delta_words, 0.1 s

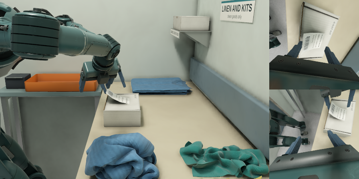R -143 258 908, -30 76 58, 89 0 46, 90. L -87 319 1102, 33 94 1, 94 -33 2, 76. Base. Camera 455, 0 28 96, 100 0 0

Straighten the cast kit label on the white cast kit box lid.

R right 0 L right 18 down 7 near 1 tipleft 14 B500500500
